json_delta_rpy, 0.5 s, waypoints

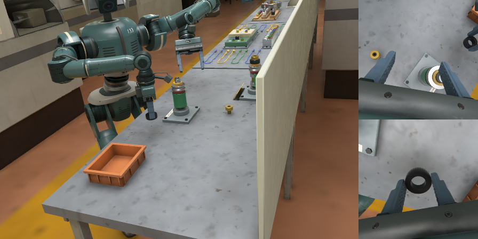R 509 -86 96, -1 0 -100, 92 -38 -1, 45. L 487 138 214, 53 -30 -79, -50 -86 -1, 78. Base. Camera 1579 -593 617, -78 46 -43, 55 83 -11

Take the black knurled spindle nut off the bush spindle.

{"right": {"position": {"x": 9.8, "y": -29.0, "z": -72.6}, "rotation": {"roll": -0.1, "pitch": -0.1, "yaw": 0.0}, "grip": 0.32}, "left": {"position": {"x": -41.7, "y": -50.1, "z": -55.5}, "rotation": {"roll": -0.5, "pitch": 0.0, "yaw": 0.9}, "grip": 0.64}, "base": {"forward": -0.3, "left": -0.3, "turn_left": 0.0}}
